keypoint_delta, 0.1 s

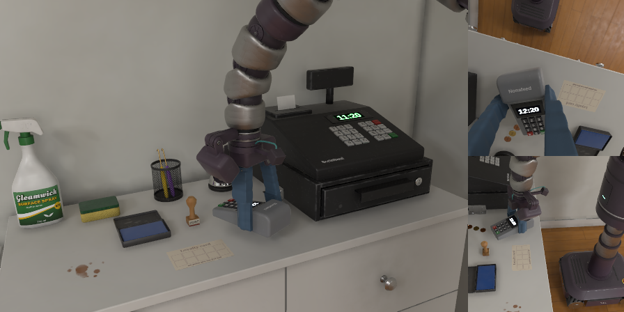R 11 429 829, -1 100 1, -67 0 -74, 86. Camera 480, -1 32 95, 100 4 0

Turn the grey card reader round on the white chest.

R516500502470499509535500490
